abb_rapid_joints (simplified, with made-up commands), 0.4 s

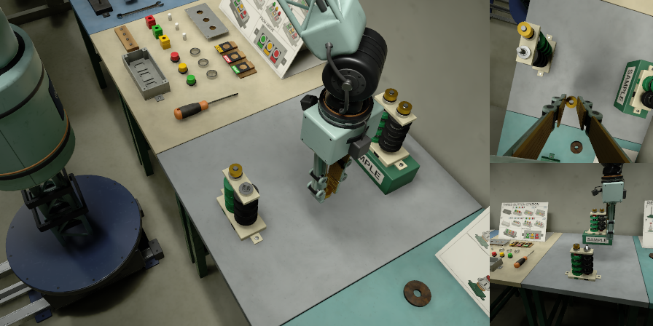R joints 50 48 95 0 36 32, 570 -637 167, 1 -1 -100, 99 13 1, 29. Torso joints 227. Camera 159 -1014 970, 29 52 -81, 87 -49 0
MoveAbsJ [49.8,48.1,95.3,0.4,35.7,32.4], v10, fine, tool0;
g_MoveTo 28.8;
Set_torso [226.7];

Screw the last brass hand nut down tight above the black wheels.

MoveAbsJ [51.4,42.5,104.2,0.2,33.1,13.9], v200, fine, tool0;
g_MoveTo 20.4;
